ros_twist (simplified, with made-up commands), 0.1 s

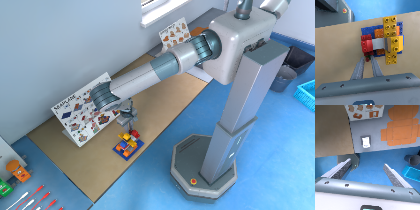R 414 -438 550, 0 0 -100, 0 -100 0, 128. L 282 514 46, 0 0 -100, -25 97 0, 25. Base. Camera -468 846 1168, 54 -40 -74, -59 -80 0

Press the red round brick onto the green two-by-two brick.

right_twist: {linear: {x: 0.000, y: 0.000, z: 0.000}, angular: {x: 0.00, y: 0.00, z: 0.00}}
right_gripper: {position: 0.128}
left_twist: {linear: {x: 0.008, y: -0.005, z: 0.134}, angular: {x: 0.00, y: 0.00, z: 0.00}}
left_gripper: {position: 0.025}
cmd_vel: {linear: {x: 0.000, y: 0.000}, angular: {z: 0.00}}
